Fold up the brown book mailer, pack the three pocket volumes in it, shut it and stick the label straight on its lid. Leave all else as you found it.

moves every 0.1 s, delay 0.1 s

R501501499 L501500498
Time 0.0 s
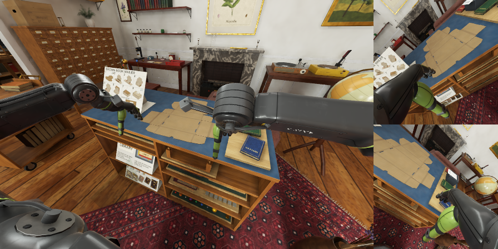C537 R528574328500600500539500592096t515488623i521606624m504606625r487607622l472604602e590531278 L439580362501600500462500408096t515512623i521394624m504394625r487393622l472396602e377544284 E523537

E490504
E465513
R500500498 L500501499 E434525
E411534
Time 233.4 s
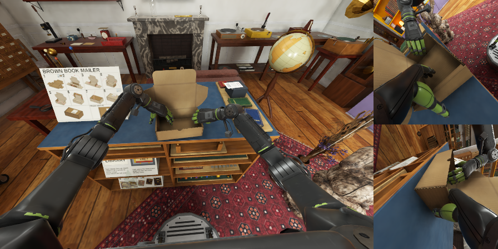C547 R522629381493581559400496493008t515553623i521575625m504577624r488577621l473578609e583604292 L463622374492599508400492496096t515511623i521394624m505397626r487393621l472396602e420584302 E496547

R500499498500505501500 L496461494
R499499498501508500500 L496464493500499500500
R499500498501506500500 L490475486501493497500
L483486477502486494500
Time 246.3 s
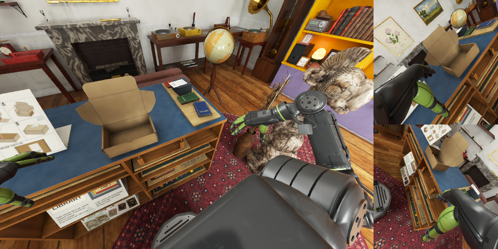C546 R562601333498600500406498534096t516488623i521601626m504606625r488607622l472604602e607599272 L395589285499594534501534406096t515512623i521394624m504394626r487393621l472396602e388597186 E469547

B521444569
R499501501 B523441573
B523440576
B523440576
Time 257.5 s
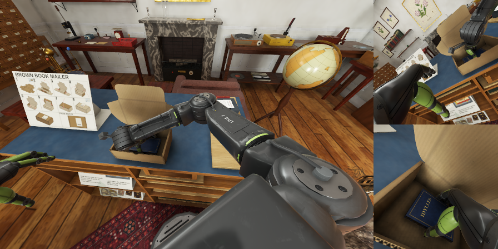C546 R446632345500600502514498599084t515497625i521597627m504596625r487597622l473594607e515570339 L395589286499594534501534406096t515512623i521394624m504394626r487393621l472396602e389597187 E469547

R500501501t501545496m500483500
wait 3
R501502501t500534499i500485502m500487500r501494501
R501503501t500511501i500495501m500496500r500498500l500501500
R501504501t500499500i500501500m500501500r500501500
R501504501t500497500i500503499m500503500r500503500l500503499
Rt500497500i500503499m500505500r500504500l500504498
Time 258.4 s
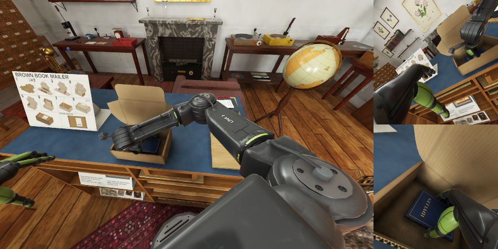C546 R446633345500600502514498599089t515494624i521600626m504597625r487598622l473595607e515570339 L395589286499594534501534406096t515512623i521394624m504394626r487393621l472396602e388597187 E469547

Rt500498500r500504500
R501504501m500504500
hold
hold
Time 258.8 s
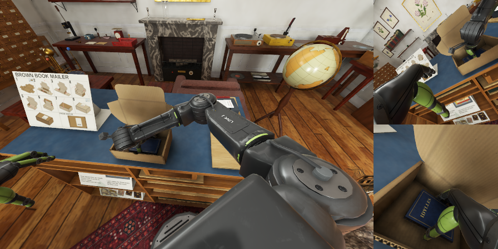C546 R446633345500600502514498599095t515491624i521600626m504602625r487602622l473596607e515570339 L395589286499594534501534406096t515512623i521394624m504394626r487393621l472396602e388597187 E469547

Ri500502499m500502500
hold
Ri500503499m500502501
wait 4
Rt501501500
Rm500501500
R501501502t501502500
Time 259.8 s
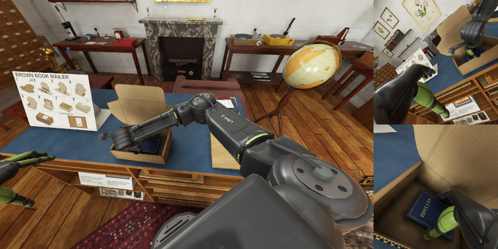C546 R446632345500600503514497599094t515492624i521601626m504602626r487602622l473596606e515570339 L395589286499594534501534406096t515512623i521394624m504394626r487393621l472396602e388597187 E469547

R501487502
R501470502i499503499
R501461501t499499500i500501499m500499499
R501461501t499498500i500499500e498476503
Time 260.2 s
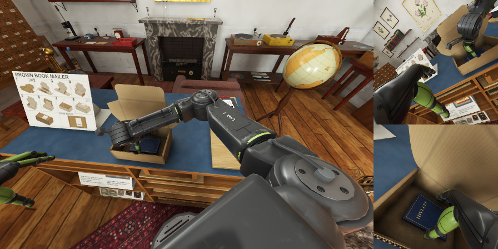C546 R447622344500600502514498599094t515493624i520601626m504603626r487602622l473596606e516565340 L395589286499594534501534406096t515512623i521394624m504394626r487393621l472396602e388597187 E469547

R501460501t499498500i501500500m500502500r500502500l499506497e498467503
R506460500t500498500i501504499l499507496e501455503 Le500500499
R523472496497499500500i501506498l499506497e516459506
R541485492494498500500r500501500e534468509
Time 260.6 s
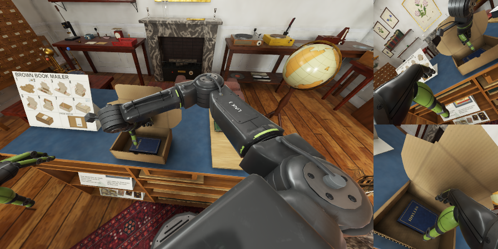C546 R451605343499600501513499599096t515491624i521601626m504605626r487604622l473601604e520550343 L395589286499594534501534406096t515512623i521394624m504394626r487393621l472396602e389597187 E469547

R552496489492497500500t500499500i500503499e544478509
R554500488492497500500
R554503488492497500500
R554503489492497500500
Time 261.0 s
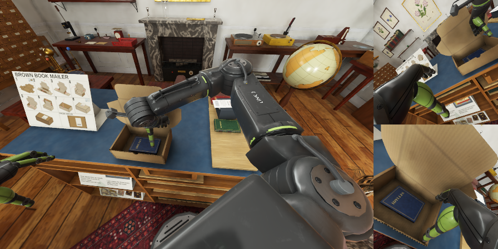C546 R473604337499600490509510599096t515490624i521602626m504605626r487605622l472603603e541545346 L395589286499594534501534406096t515512623i521394624m504394626r487393621l472396602e388597187 E469547

R554504494493497500500
R555504500495498500500e561499492
R555503508497499500500
R553503515
